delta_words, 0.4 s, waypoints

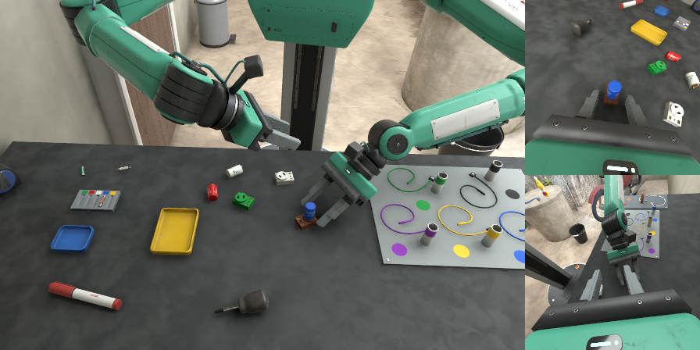R 47 435 539, 78 58 26, 32 -1 -95, 42. L 114 617 512, -68 63 -36, -47 0 89, 50. Camera 643, 0 71 71, 100 -1 0

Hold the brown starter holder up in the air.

R down 1 L left 3 down 10 near 1 tipaway 0
